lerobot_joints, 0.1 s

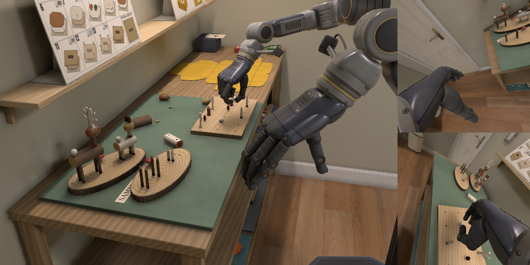R joints 83 74 -101 111 84 -45 -19, 432 -231 89, 6 6 -100, 72 69 9, 4, tips 17 33 107, 18 61 108, 6 44 74, -10 40 66, -22 39 59. L joints 85 57 -48 123 60 -106 19, 374 379 234, 0 0 -100, -99 -17 0, 96, tips 15 12 123, 21 -106 124, 4 -106 125, -13 -107 122, -28 -104 102. Torso joints 561. Base. Camera 475 897 565, 5 -89 -45, -100 -4 -3
{"right_j1.pos": 82.7, "right_j2.pos": 74.0, "right_j3.pos": -101.2, "right_j4.pos": 110.8, "right_j5.pos": 83.6, "right_j6.pos": -45.1, "right_j7.pos": -19.1, "right_grip.pos": 5, "right_thumb_x.pos": 17.5, "right_thumb_y.pos": 33.0, "right_thumb_z.pos": 106.7, "right_index_x.pos": 18.0, "right_index_y.pos": 61.0, "right_index_z.pos": 107.6, "right_middle_x.pos": 6.3, "right_middle_y.pos": 43.7, "right_middle_z.pos": 74.0, "right_ring_x.pos": -9.8, "right_ring_y.pos": 39.8, "right_ring_z.pos": 66.1, "right_little_x.pos": -21.7, "right_little_y.pos": 38.9, "right_little_z.pos": 59.2, "left_j1.pos": 85.0, "left_j2.pos": 57.1, "left_j3.pos": -47.5, "left_j4.pos": 123.1, "left_j5.pos": 59.6, "left_j6.pos": -106.2, "left_j7.pos": 18.5, "left_grip.pos": 100, "left_thumb_x.pos": 15.1, "left_thumb_y.pos": 12.0, "left_thumb_z.pos": 123.1, "left_index_x.pos": 21.1, "left_index_y.pos": -105.7, "left_index_z.pos": 124.2, "left_middle_x.pos": 4.0, "left_middle_y.pos": -106.2, "left_middle_z.pos": 125.3, "left_ring_x.pos": -12.5, "left_ring_y.pos": -106.9, "left_ring_z.pos": 121.6, "left_little_x.pos": -28.1, "left_little_y.pos": -104.4, "left_little_z.pos": 102.2, "t1.pos": 561.1, "forward.pos": 0.0, "left.pos": 0.0, "turn_left.pos": 0.0}

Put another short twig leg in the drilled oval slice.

{"right_j1.pos": 89.3, "right_j2.pos": 73.0, "right_j3.pos": -103.6, "right_j4.pos": 112.1, "right_j5.pos": 83.6, "right_j6.pos": -44.8, "right_j7.pos": -22.3, "right_grip.pos": 4, "right_thumb_x.pos": 17.5, "right_thumb_y.pos": 33.0, "right_thumb_z.pos": 106.7, "right_index_x.pos": 17.5, "right_index_y.pos": 60.7, "right_index_z.pos": 107.5, "right_middle_x.pos": 6.3, "right_middle_y.pos": 43.3, "right_middle_z.pos": 73.9, "right_ring_x.pos": -9.9, "right_ring_y.pos": 39.7, "right_ring_z.pos": 66.2, "right_little_x.pos": -21.4, "right_little_y.pos": 38.9, "right_little_z.pos": 58.9, "left_j1.pos": 84.9, "left_j2.pos": 57.1, "left_j3.pos": -47.6, "left_j4.pos": 123.0, "left_j5.pos": 59.5, "left_j6.pos": -106.2, "left_j7.pos": 18.6, "left_grip.pos": 100, "left_thumb_x.pos": 15.1, "left_thumb_y.pos": 12.0, "left_thumb_z.pos": 123.1, "left_index_x.pos": 21.1, "left_index_y.pos": -105.7, "left_index_z.pos": 124.2, "left_middle_x.pos": 4.0, "left_middle_y.pos": -106.2, "left_middle_z.pos": 125.3, "left_ring_x.pos": -12.5, "left_ring_y.pos": -106.9, "left_ring_z.pos": 121.6, "left_little_x.pos": -28.1, "left_little_y.pos": -104.4, "left_little_z.pos": 102.2, "t1.pos": 561.0, "forward.pos": 0.0, "left.pos": 0.2, "turn_left.pos": 0.0}
